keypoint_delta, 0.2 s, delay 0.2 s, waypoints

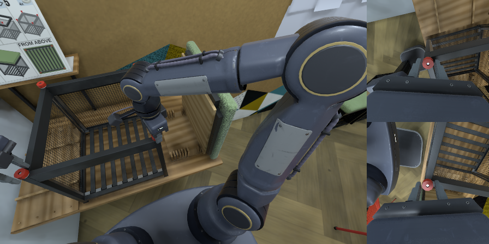R -92 473 283, 0 100 0, -59 0 81, 35. L -467 473 157, 0 100 0, 3 0 100, 35. Base. Camera 880, 0 82 58, 100 0 0

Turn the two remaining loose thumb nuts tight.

R501500500522499539476499461 L501499500457500483543501521 B500500500
